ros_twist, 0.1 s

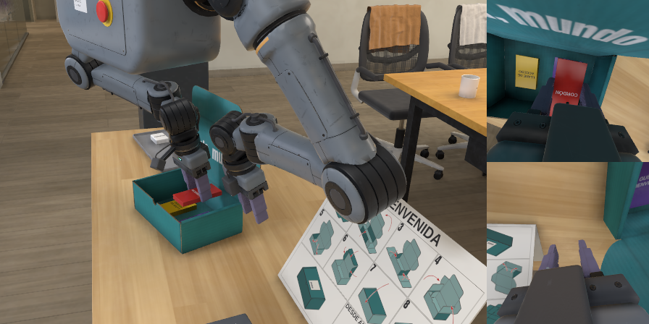R 197 -105 124, 29 -4 -95, 14 99 0, 40. L 178 80 105, 24 -2 -97, -8 -100 0, 49. Base. Camera -477 -855 706, 59 69 -42, 77 -64 2

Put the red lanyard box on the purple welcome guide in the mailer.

right_twist: {linear: {x: 0.000, y: 0.000, z: 0.000}, angular: {x: 0.00, y: 0.00, z: 0.00}}
right_gripper: {position: 0.040}
left_twist: {linear: {x: -0.002, y: 0.004, z: -0.188}, angular: {x: 0.00, y: 0.00, z: 0.00}}
left_gripper: {position: 0.045}
cmd_vel: {linear: {x: 0.000, y: 0.000}, angular: {z: 0.00}}
